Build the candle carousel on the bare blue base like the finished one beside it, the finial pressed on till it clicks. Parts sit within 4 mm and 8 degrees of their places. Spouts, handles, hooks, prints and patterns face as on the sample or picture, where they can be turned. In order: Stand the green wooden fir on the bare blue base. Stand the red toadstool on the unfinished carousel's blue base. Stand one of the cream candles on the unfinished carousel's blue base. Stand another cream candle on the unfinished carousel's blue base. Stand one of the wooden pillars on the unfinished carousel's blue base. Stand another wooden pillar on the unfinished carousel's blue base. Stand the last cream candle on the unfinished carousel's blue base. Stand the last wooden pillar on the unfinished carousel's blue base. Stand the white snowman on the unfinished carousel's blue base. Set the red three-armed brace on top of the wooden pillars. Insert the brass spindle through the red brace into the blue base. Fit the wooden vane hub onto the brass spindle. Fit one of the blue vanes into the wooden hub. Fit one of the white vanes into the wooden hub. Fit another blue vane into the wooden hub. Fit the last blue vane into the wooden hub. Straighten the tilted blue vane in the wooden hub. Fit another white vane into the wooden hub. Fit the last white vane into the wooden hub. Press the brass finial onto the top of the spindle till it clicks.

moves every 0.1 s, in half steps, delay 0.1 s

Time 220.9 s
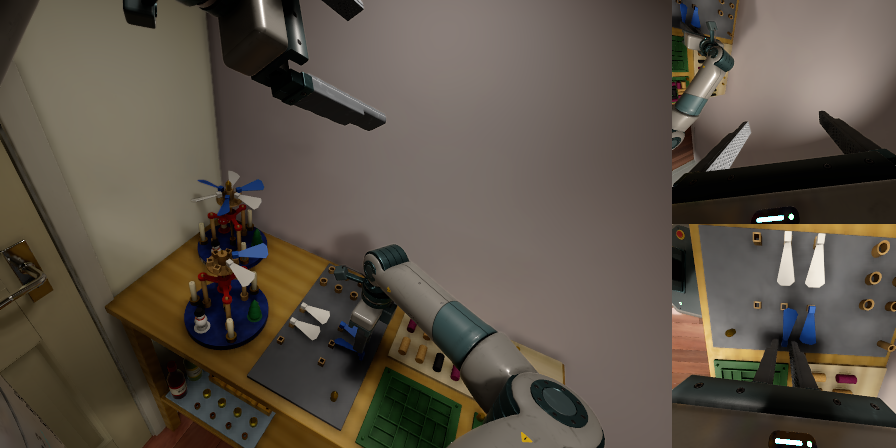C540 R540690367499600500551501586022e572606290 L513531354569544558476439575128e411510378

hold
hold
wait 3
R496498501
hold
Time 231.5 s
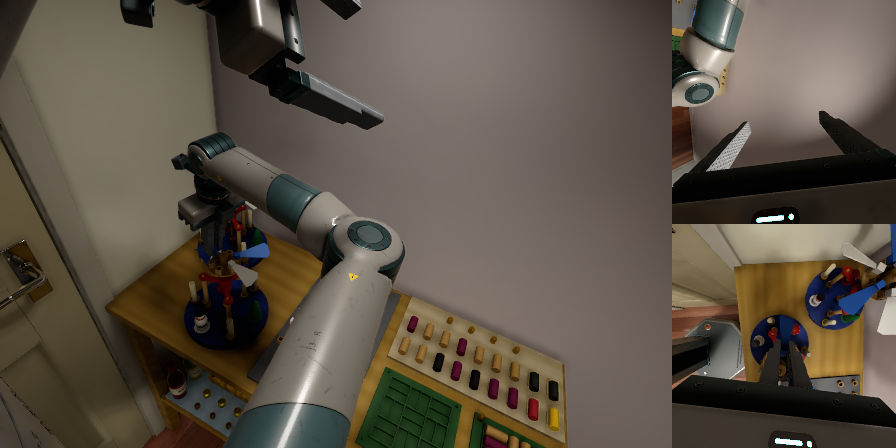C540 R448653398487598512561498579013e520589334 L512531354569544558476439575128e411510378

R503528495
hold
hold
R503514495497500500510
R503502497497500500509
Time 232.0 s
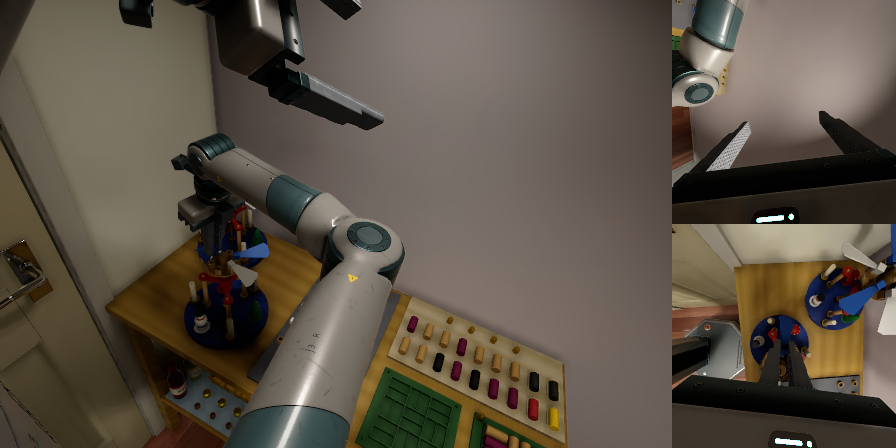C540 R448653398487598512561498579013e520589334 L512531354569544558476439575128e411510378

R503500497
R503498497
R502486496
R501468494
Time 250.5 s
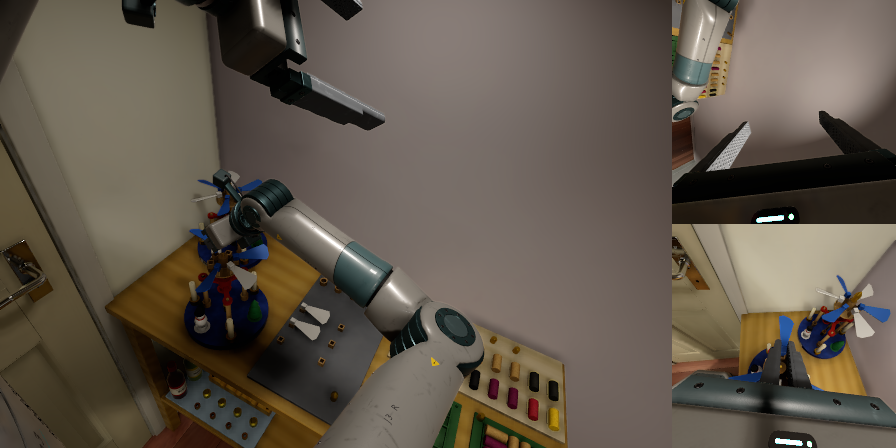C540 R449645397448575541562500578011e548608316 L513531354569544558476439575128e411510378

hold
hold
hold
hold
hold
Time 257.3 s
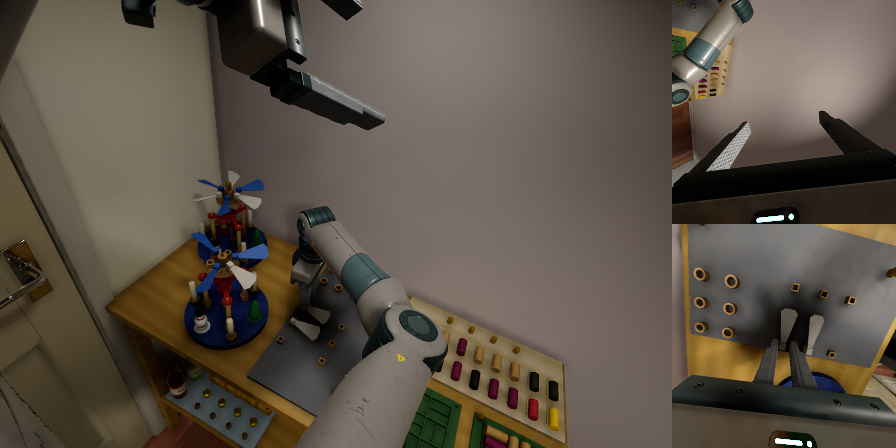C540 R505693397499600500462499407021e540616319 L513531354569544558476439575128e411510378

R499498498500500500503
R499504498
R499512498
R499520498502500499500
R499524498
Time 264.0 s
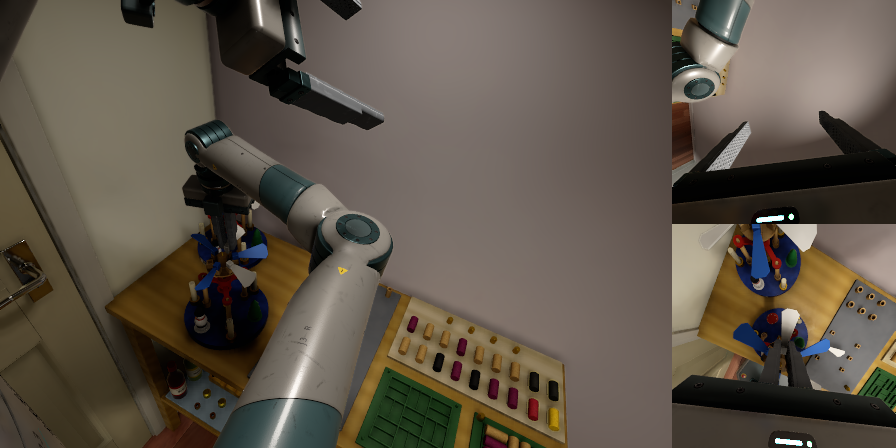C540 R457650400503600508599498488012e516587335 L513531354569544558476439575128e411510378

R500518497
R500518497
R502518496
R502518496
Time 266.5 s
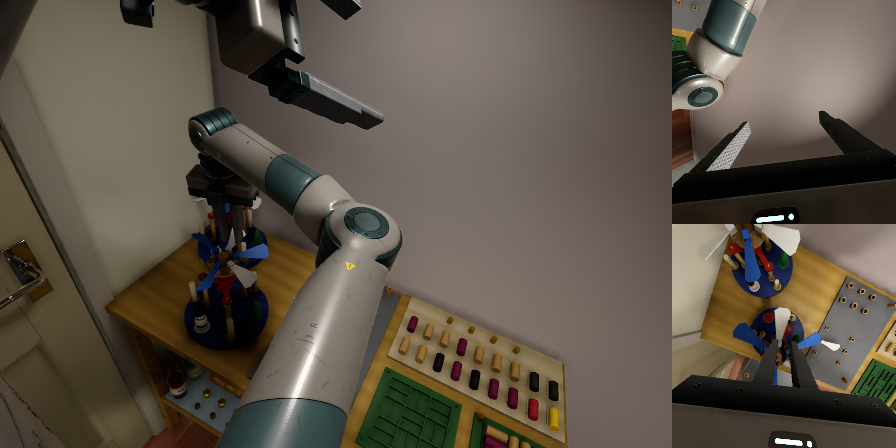C540 R461643399503600507598498480022e519583334 L512531354569544558476439575128e411510378

R585520465497566503500
R585526465497568503500
R583530466497570503500
R582534467497570503500
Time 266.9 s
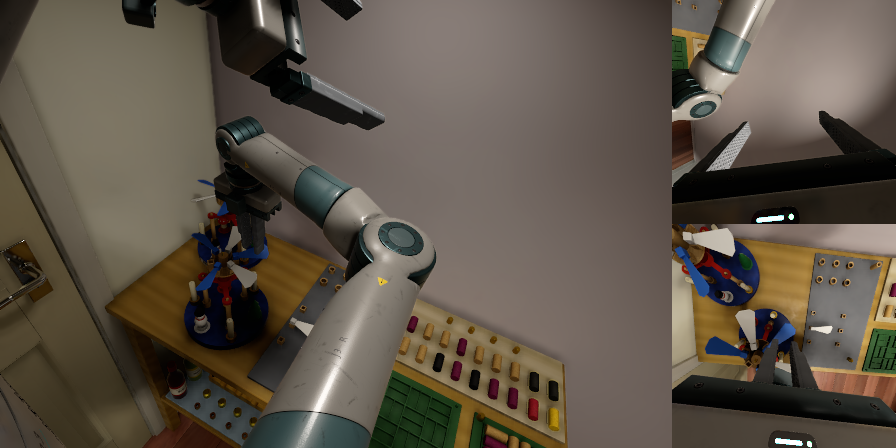C540 R474646394504600505586499448022e530585330 L513531354569544558476439575128e411510378

R577540468497570503500
R573550469497570503500
R565560473498570501500
R558568476498568501500
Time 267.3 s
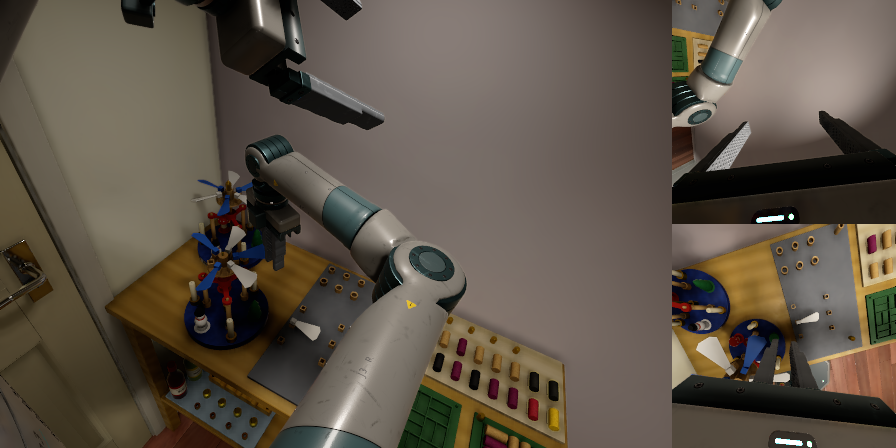C540 R486652390504600502560499420022e540590325 L513531354569544558476439575128e411510378

R548574480500568503500
R542578482500568503500
R531584485500570503500
R527586486500570503500
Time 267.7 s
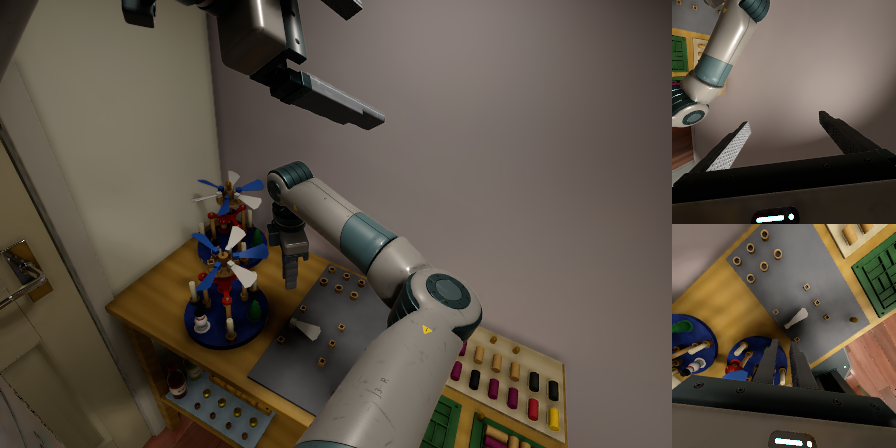C540 R495663386503600500526499404022e545598320 L513531354569544558476439575128e411510378

R520590489500570503500
R514590492503568503500
R511590494503564503500
R506586495501556502500
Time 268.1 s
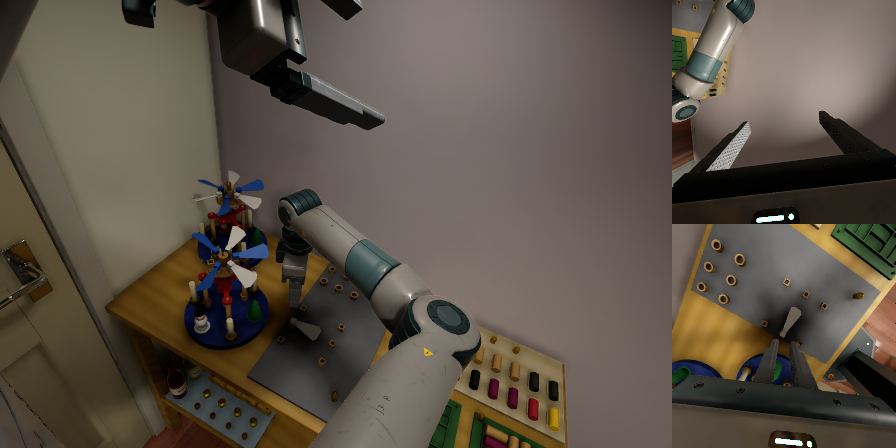C540 R498678385501600499489499401022e547608317 L513531354569544558476439575128e411510378

R505574496501540502500
R502558496
R500536497
R500518497
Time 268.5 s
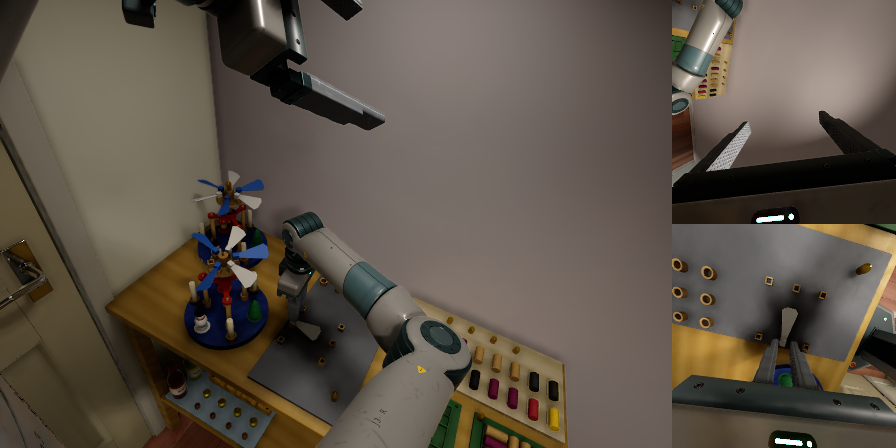C540 R499690385500600500464499407022e547616314 L513531354569544558476439575128e411510378

hold
hold
hold
hold
hold
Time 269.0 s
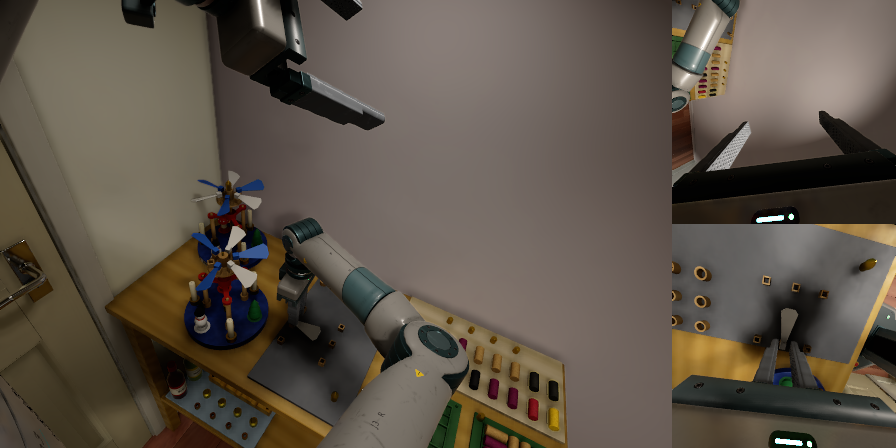C540 R499693385500600500463500407022e546617314 L513531354569544558476439575128e411510378

R499498498
hold
R497498500
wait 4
R500506497502502499503
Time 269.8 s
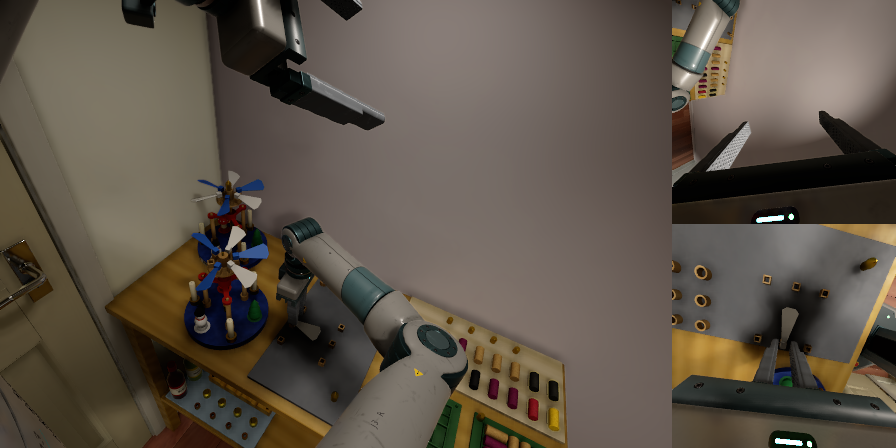C540 R499693385500600500463500407022e546617314 L513531354569544558476439575128e411510378

R499512498
R499522498
R499526498
R499524498
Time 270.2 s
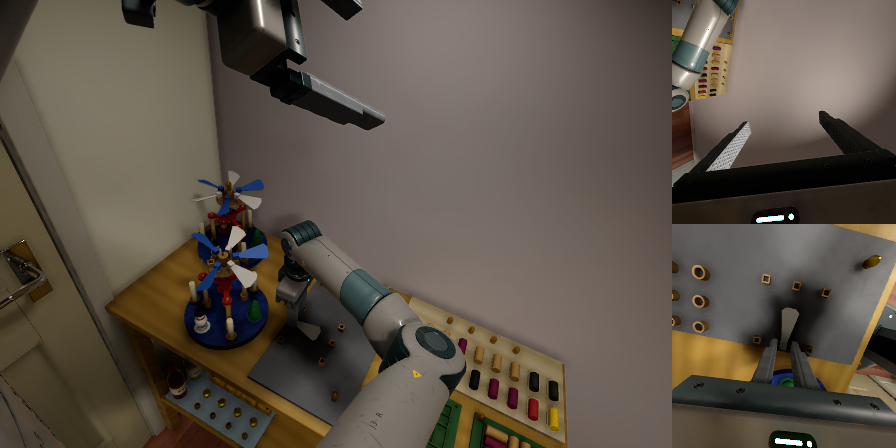C540 R499695385500600500462500407025e546618314 L513531354569544558476439575128e411510378

R500518497
R502510499
hold
hold
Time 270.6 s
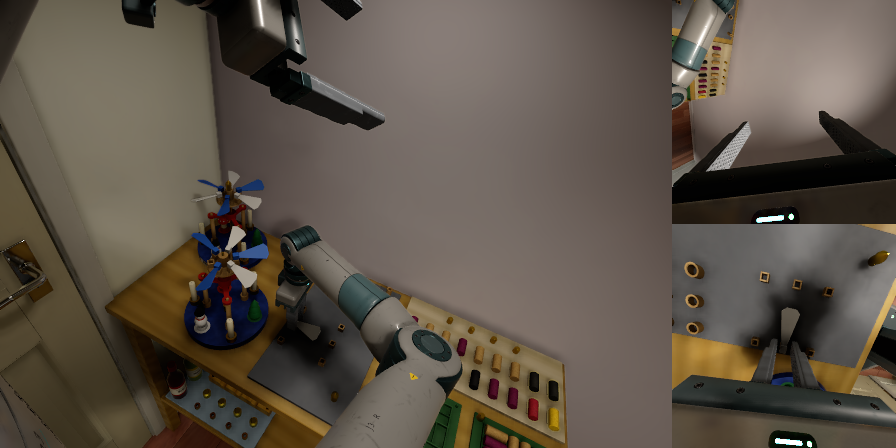C540 R499698385500600500462500407025e545620314 L513531354569544558476439575128e411510378

hold
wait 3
R499498498500500500475
hold
R500498497
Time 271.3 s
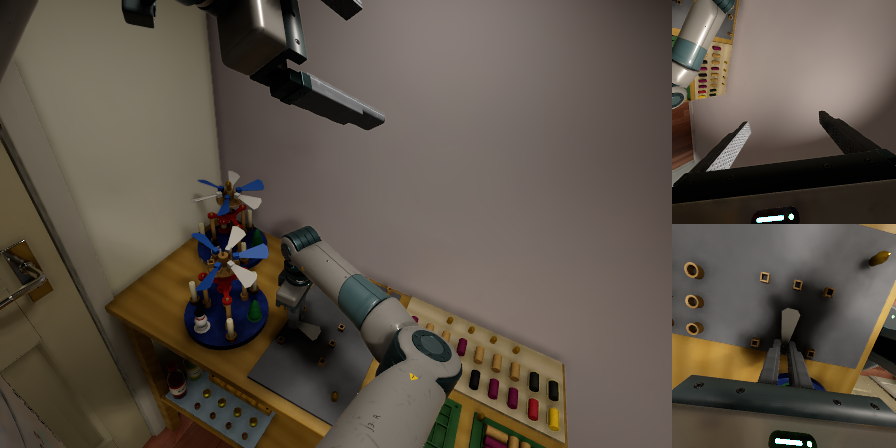C540 R499698385500600500462500407012e545620314 L513531354569544558476439575128e411510378

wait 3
R500494497
R500482497
R500472497
R499462498
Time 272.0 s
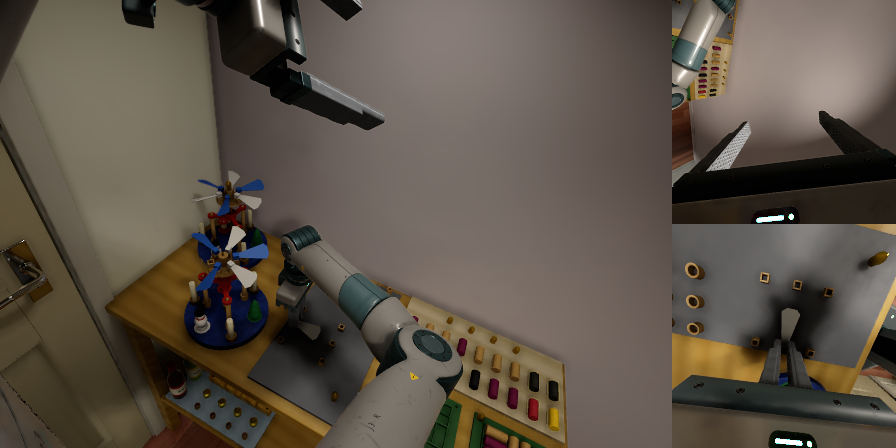C540 R499697385500600500462500407012e545620314 L513531354569544558476439575128e411510378

R499456498500496500500
R497444497500486500500
R497436497500468500500
R496430498499446498500
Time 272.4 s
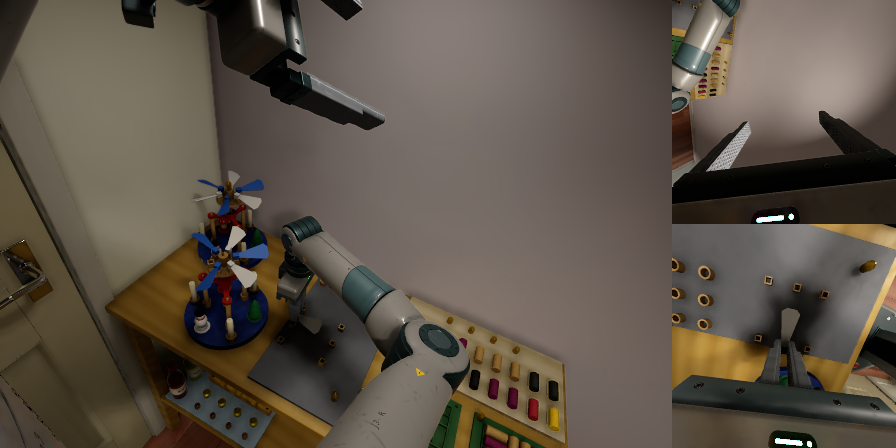C540 R499690385500600500466501406012e547617314 L513531354569544558476439575128e411510378

R496428498499428498500
R493428498499418498500
R492430499499414498500
R492432499499412498500
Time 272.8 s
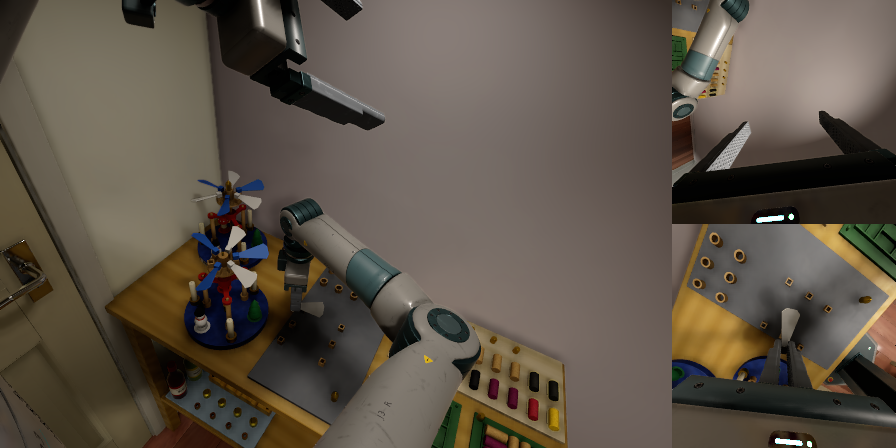C540 R499679385501600500503500400012e548609316 L513531354569544558476439575128e411510378

R489432499500410500500
R489432499502410499500
R486432498502410499500
R484434500502412499500
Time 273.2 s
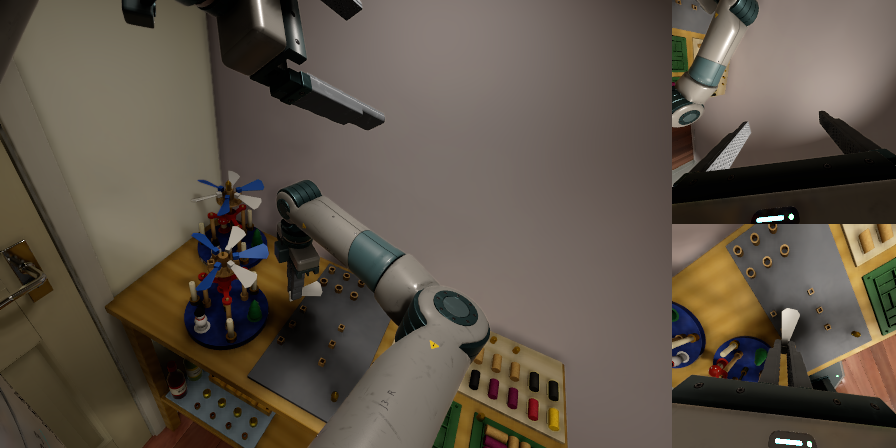C540 R497669385501600501549500413012e548601317 L513531354569544558476439575128e411510378

R480434501500412500500
R477436500500412500500
R473436501502410499500
R470440501502410499500
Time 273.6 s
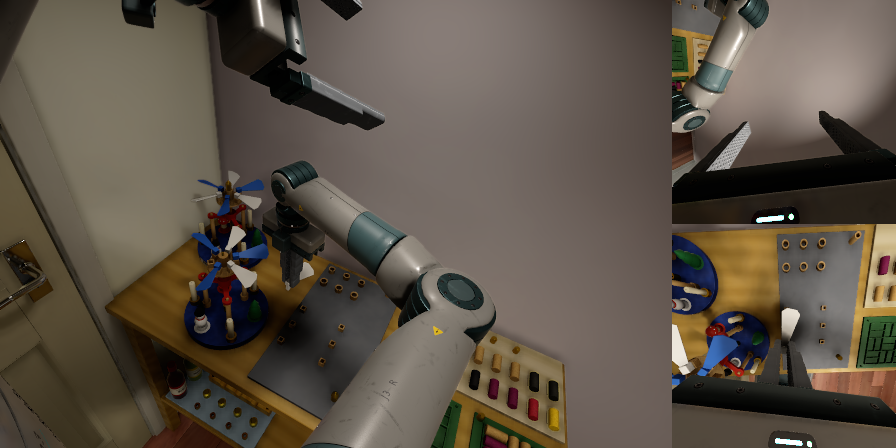C540 R494659386501600502584500446012e548594319 L513531354569544558476439575128e411510378

R466442499502410499500
R462444500500410500500
R457446501501410502500
R453450502501412502500
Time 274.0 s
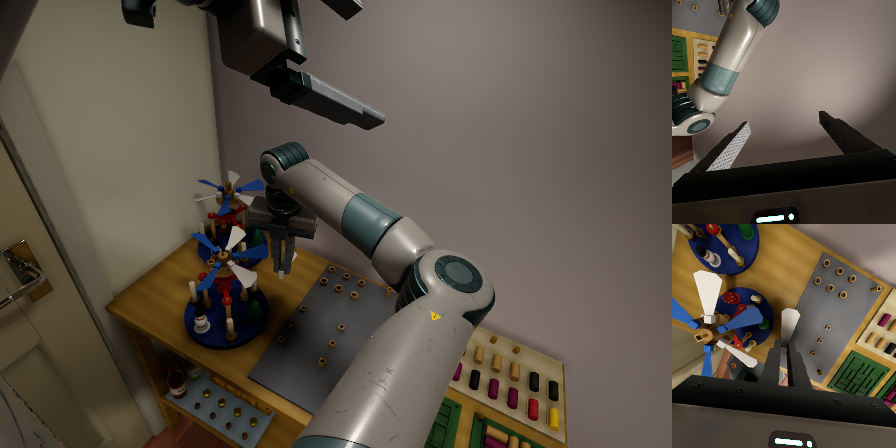C540 R489650386500600503600500492012e546588321 L513531354569544558476439575128e411510378

R448456503503412500500
R444460501503410500500
R442466501503410500500
R437472502501410502500
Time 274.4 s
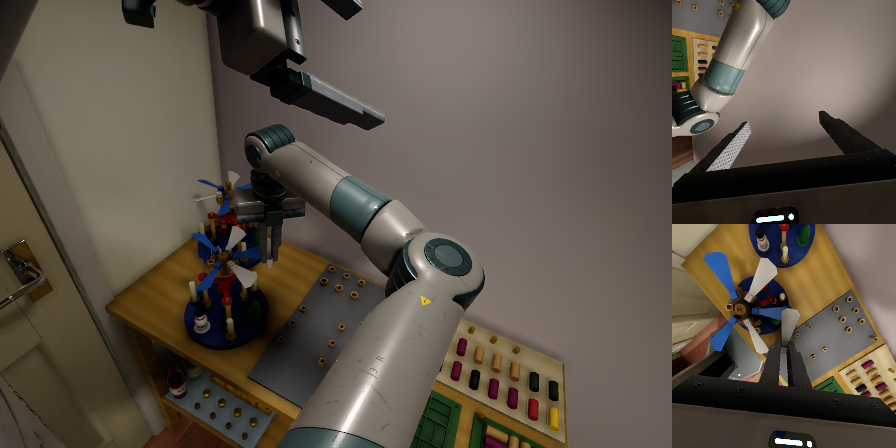C540 R481643387498600504592500539012e542584324 L513531354569544558476439575128e411510378

R436478503501410502500
R434482502501410502500
R434484502501412502500
R434486502501412502500
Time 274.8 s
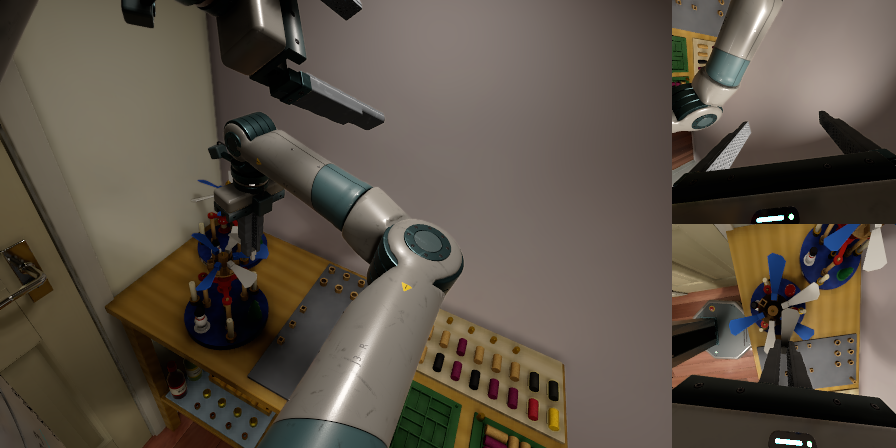C540 R471640387496600503563500578012e535582327 L513531354569544558476439575128e411510378

R434488502501412502500
R432488501501410502500
R433492500501410502500
R433498500501410502500
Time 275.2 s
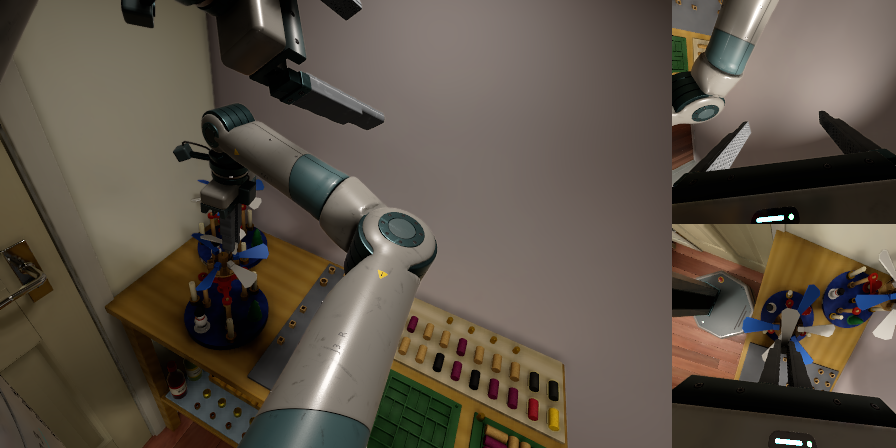C540 R460638388495600501519500598012e528581331 L513531354569544558476439575128e411510378

R436510500501414502500
R439526501501418502500
R452538501501434502500
R466546499501456502500
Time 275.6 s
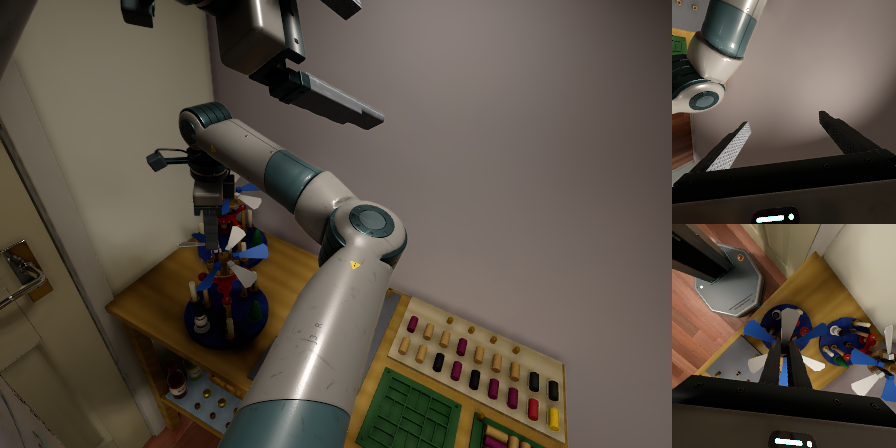C540 R450640389494600498473500596012e519582334 L512531354569544558476439575128e411510378

R483538498
R492524496500490500500
R499510496500496500500
hold
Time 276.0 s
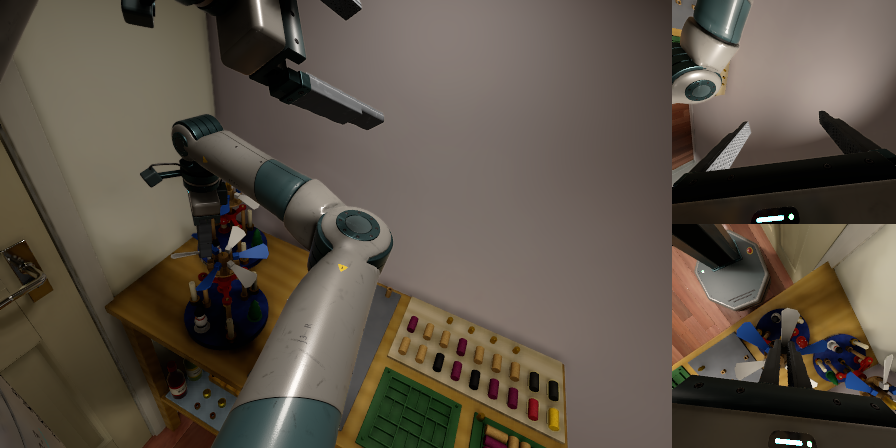C540 R447646389494600498460500592012e516586336 L513531355569544558476439575128e411510378

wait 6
R502498496
hold
hold
R502500496
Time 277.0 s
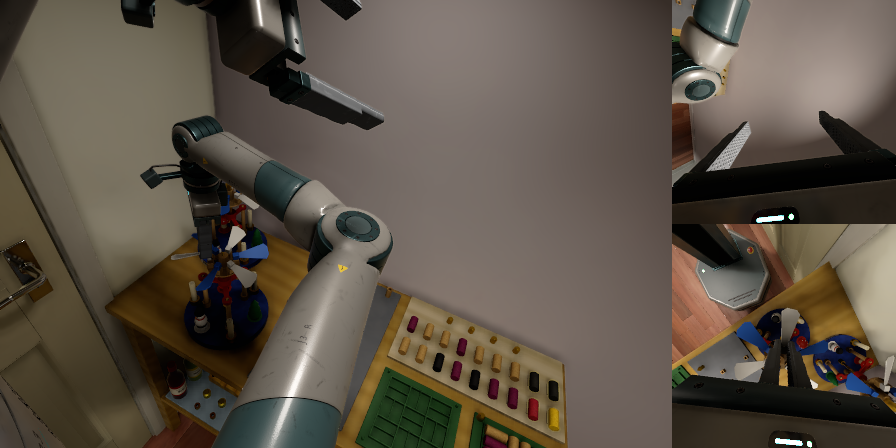C540 R447647389494600497459500591012e516586336 L513531354569544558476439575128e411510378

R503502495500502500500
R503506495
R503510495
R502512496
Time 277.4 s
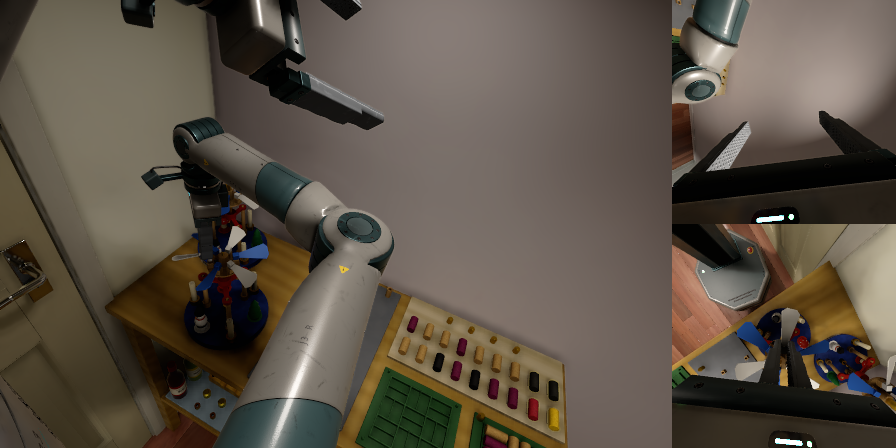C540 R448647388494600497460500592012e516586335 L513531354569544558476439575128e411510378

R500512497
R500512497500502500500
R500512497
R500512497
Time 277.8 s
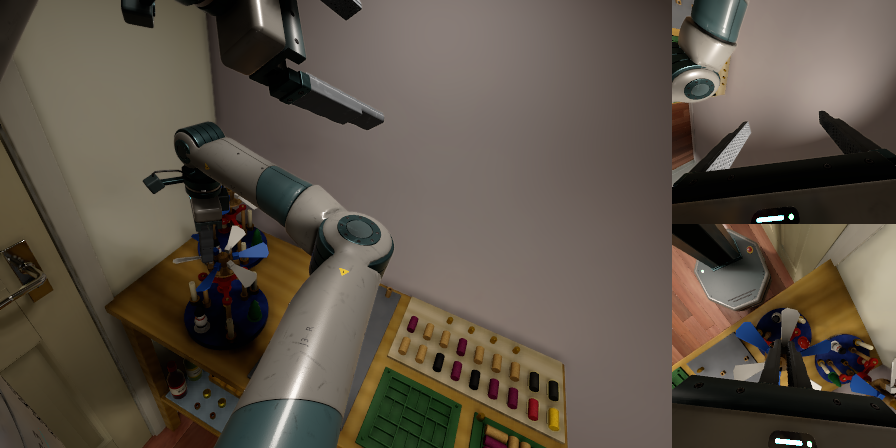C540 R448649388494600497461500592012e516588335 L513531354569544558476439575128e411510378

R500514497
R500516497
R500516497
R500516497
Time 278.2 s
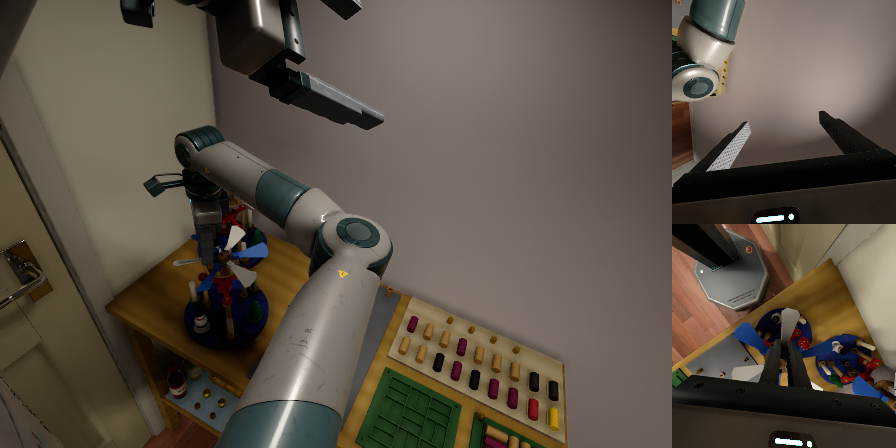C540 R448651388494600497461500592012e516589335 L513531354569544558476439575128e411510378

R500516497
R500514497
hold
R502498499
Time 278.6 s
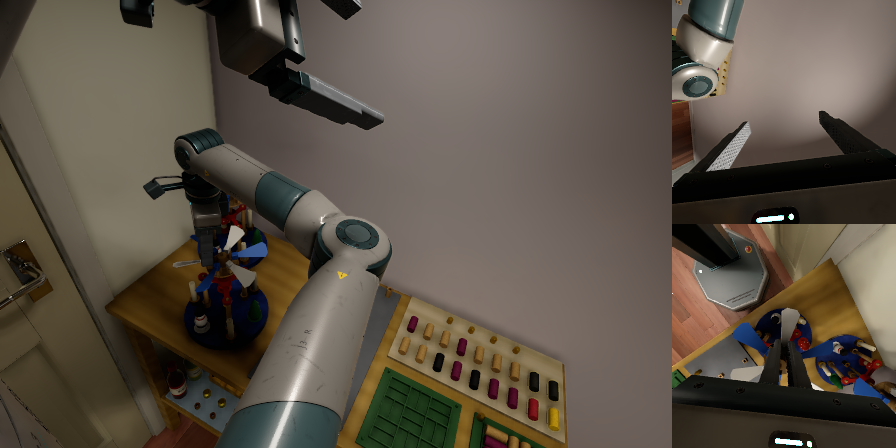C540 R447652388494600498461500592012e516589335 L512531354569544558476439575128e411510378

hold
hold
hold
hold
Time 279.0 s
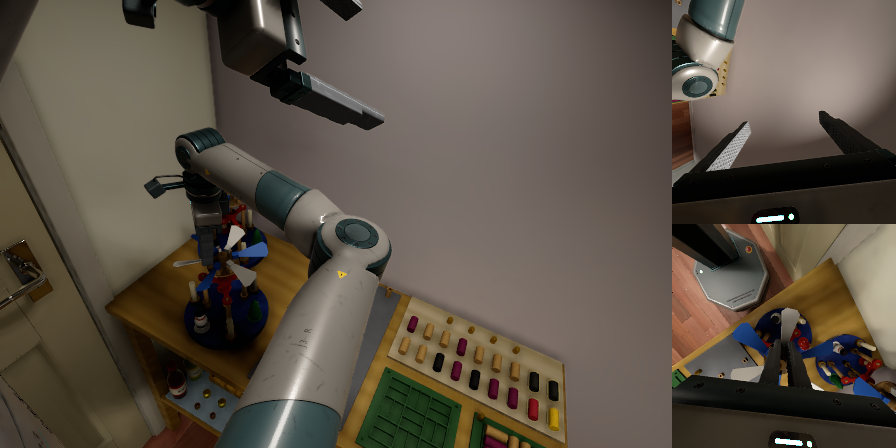C540 R448652389494600497461500592012e516589335 L513531355569544558476439575128e411510378

hold
hold
hold
R503498497500500500510
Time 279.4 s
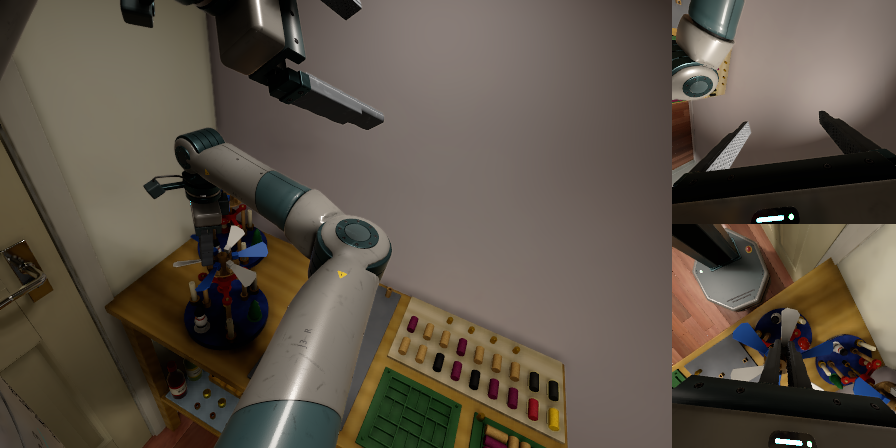C540 R447652389494600497461500592012e516589335 L513531354569544558476439575128e411510378

R502498499
hold
R500496497
R500484497
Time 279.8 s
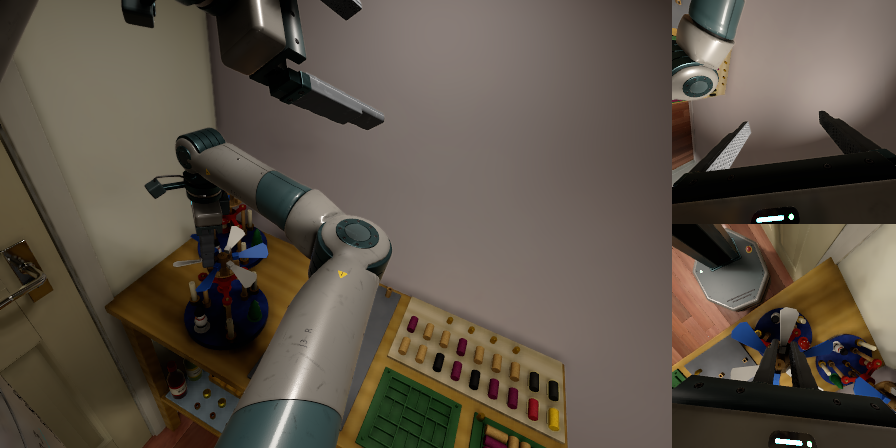C540 R448652389494600497461500592022e516589335 L513531355569544558476439575128e411510378

R500468497
R505444493
R511426488500498500500
R532426476502492499500
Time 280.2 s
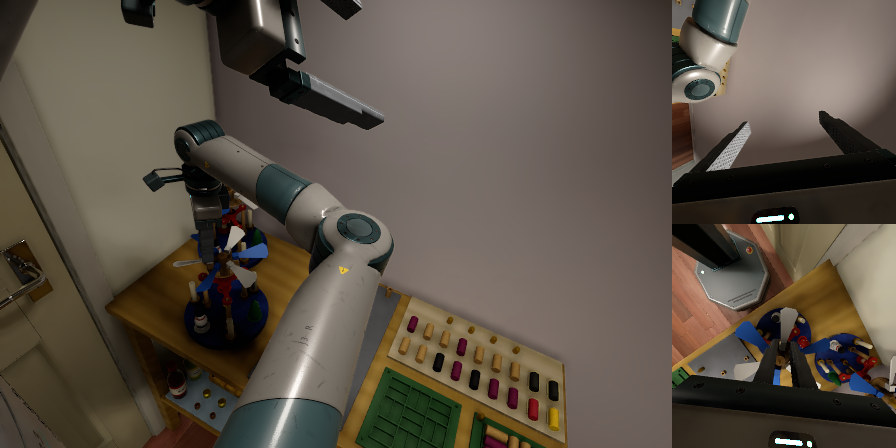C540 R448647389494600497461500592022e516587335 L513531355569544558476439575128e411510378

R555438463503486497500
R581468448502482496500
R601498434503478495500
R613526427502474493500
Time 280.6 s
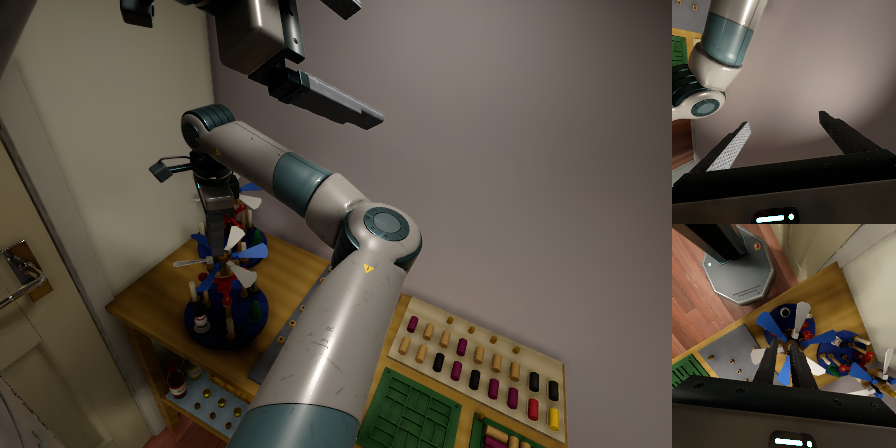C540 R457639383496600499454499589022e524581333 L512531354569544558476439575128e411510378

R618542423502472493500
R619550422502472493500
R618554420503472495500
R618556420503470495500
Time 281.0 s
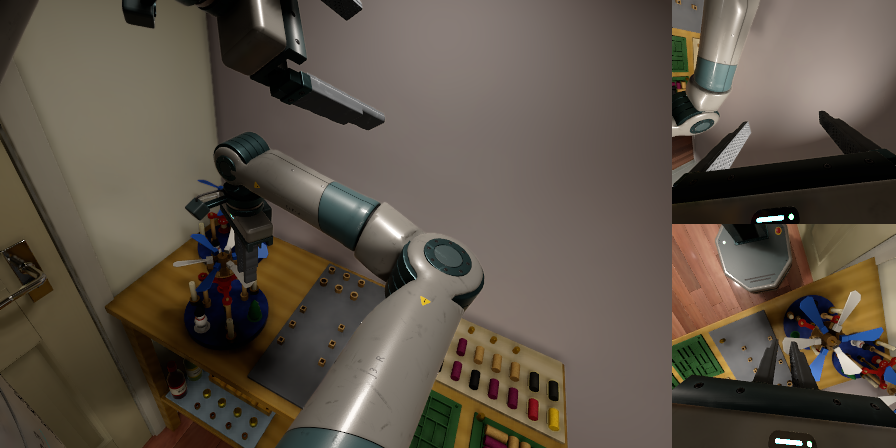C540 R475645372499600500442499581022e542584324 L513531354569544558476439575128e411510378

R616556421503470495500
R618556423503470495500
R618556423503472495500
R616558424505472493500
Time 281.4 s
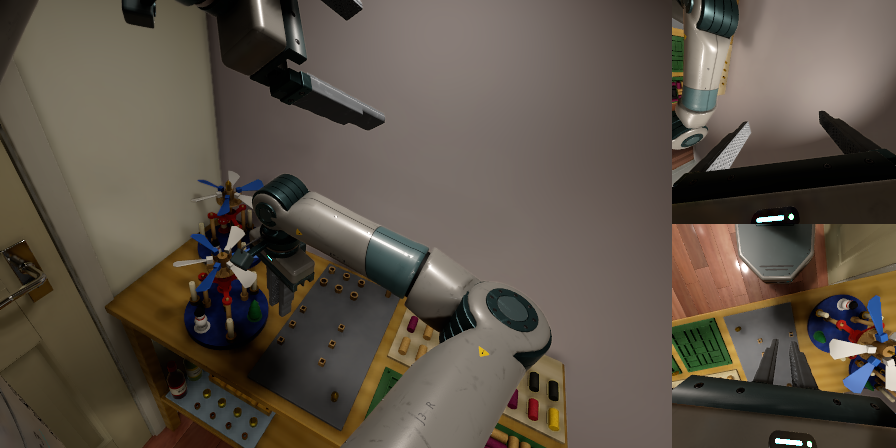C540 R494654360501600503429499571022e559589310 L513531354569544558476439575128e411510378

R615562426505472493500
R609570428505472493500
R601580434503472495500
R589594441505472496500
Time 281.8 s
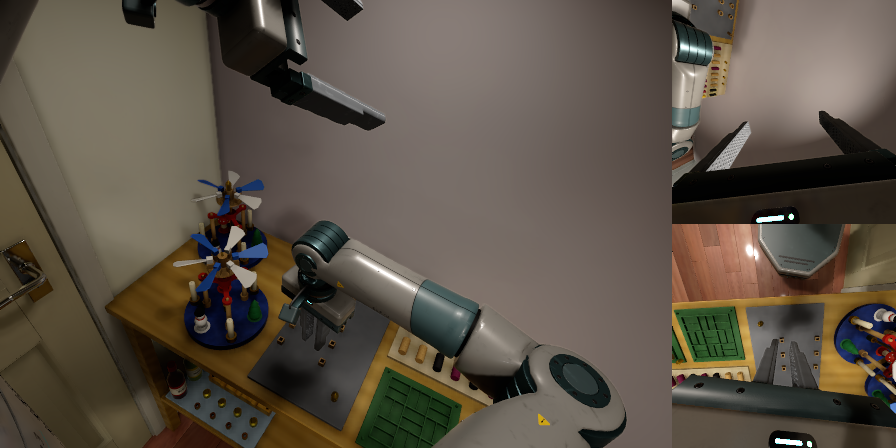C540 R512664349504600507419499559022e573595293 L513531354569544558476439575128e411510378

R575604450505472496500
R555608460505476496500
R537604473505482496500
R520588484503488497500
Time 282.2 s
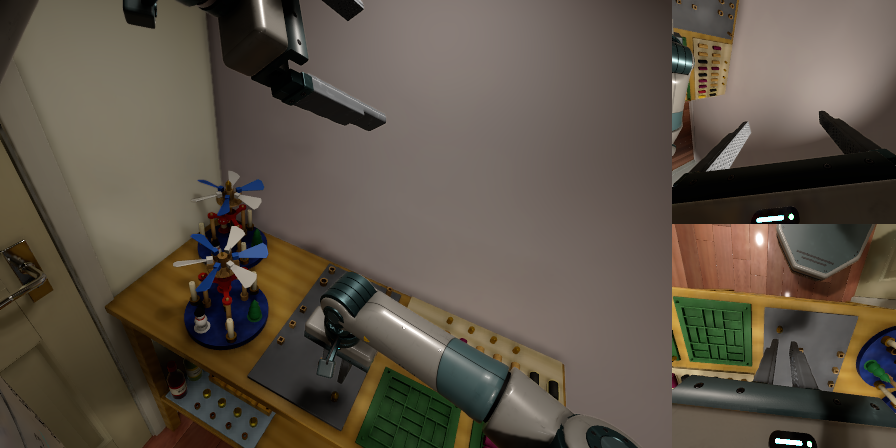C540 R524681342504599510412499547022e580603277 L513531354569544558476439575128e411510378

R509566492
R503540497
R499520498
hold
